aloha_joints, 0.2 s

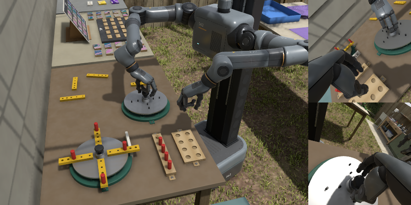R joints 82 47 -76 90 126 -71 -72, 525 -17 89, 0 -2 -100, -55 83 -1, 48, tips 16 15 123, 26 79 125, 6 79 124, -13 40 67. L joints 11 102 -10 130 95 -47 8, 502 279 165, 0 0 -100, -82 57 0, 33, tips 17 -22 124, 26 -72 125, 6 -71 125, -13 -40 66. Torso joints 566. Base. Camera 1182 962 871, -48 -66 -58, -81 59 0
[0.197, 1.776, -0.175, 2.272, 1.652, -0.812, 0.140, 0.35, 0.017, -0.022, 0.124, 0.026, -0.072, 0.125, 0.006, -0.071, 0.125, -0.013, -0.040, 0.066, 1.427, 0.814, -1.334, 1.568, 2.197, -1.237, -1.251, 0.50, 0.016, 0.015, 0.123, 0.026, 0.079, 0.125, 0.006, 0.079, 0.124, -0.013, 0.040, 0.067, 0.566, 0.000, 0.000, 0.000]

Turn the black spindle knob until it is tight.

[0.195, 1.777, -0.174, 2.273, 1.654, -0.810, 0.139, 0.35, 0.017, -0.022, 0.124, 0.025, -0.072, 0.125, 0.006, -0.071, 0.125, -0.013, -0.040, 0.066, 1.454, 0.629, -1.310, 1.338, 2.203, -1.570, -1.651, 0.50, 0.016, 0.015, 0.123, 0.027, 0.079, 0.125, 0.006, 0.078, 0.125, -0.013, 0.040, 0.066, 0.566, 0.000, 0.000, 0.000]
